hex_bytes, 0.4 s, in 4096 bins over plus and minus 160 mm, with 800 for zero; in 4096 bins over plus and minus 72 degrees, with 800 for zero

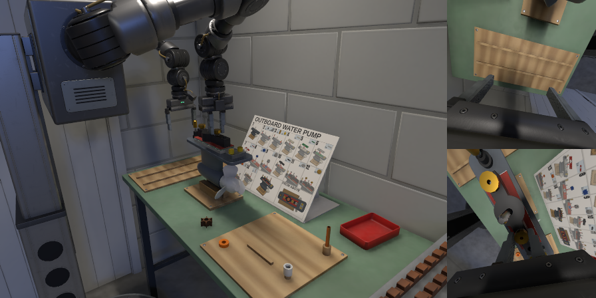R -33 293 1023, 0 100 1, 94 0 35, 27. L -197 347 1312, 0 100 0, -82 0 -57, 110. Base. Camera 560, -1 34 94, 100 3 0

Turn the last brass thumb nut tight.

8038048018077F8D37D66800800800800800800000800800800
